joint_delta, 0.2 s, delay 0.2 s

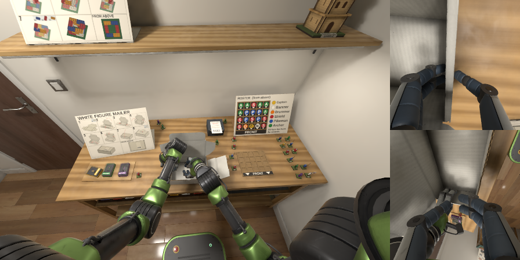R joints -28 -15 117 -15 -37 -137, 473 5 136, 35 43 -83, -93 6 -36, 13, tips 0 -16 146, 12 15 147, -12 14 147. L joints -21 18 72 -38 -103 -79, 537 111 30, -5 0 -100, 7 100 0, 13, tips 0 7 144, 12 -23 146, -12 -23 145. Torso joints 712. Base. Head -5 50. Camera 110 -8 894, 64 -6 -76, -10 -100 0

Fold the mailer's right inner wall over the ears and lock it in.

R501501498501501498501t500500500i500500500m500500500 L500500499501501500530t500522501i500493501m500493501 B500500500
